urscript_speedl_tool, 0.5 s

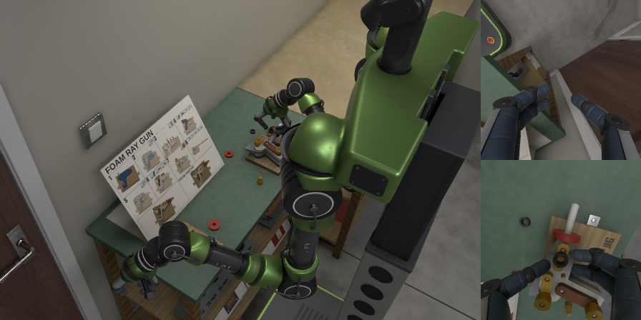R 154 1202 1278, -5 100 3, 97 6 -22, 27, tips 0 -22 130, 12 22 131, -12 21 131. L -248 1145 593, -25 97 3, -89 -22 -39, 30, tips 0 24 146, 12 -24 146, -12 -23 146. Base. Camera 1281, 2 73 68, 100 -3 0

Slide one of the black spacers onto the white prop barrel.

speedl(in_tool([0.011, 0.003, 0.005, -0.35, 0.68, 0.00]), a=5) # right
rq_move(200) # right
set_thumb([0.000, 0.000, 0.000]) # right
set_index([0.000, 0.000, 0.000]) # right
set_middle([0.000, 0.000, -0.002]) # right
speedl(in_tool([0.000, 0.000, 0.000, 0.00, 0.00, 0.00]), a=5) # left
rq_move(193) # left
set_thumb([0.000, 0.000, 0.000]) # left
set_index([0.000, 0.000, 0.000]) # left
set_middle([0.000, 0.000, 0.000]) # left
set_base([0.000, 0.000, 0.000])
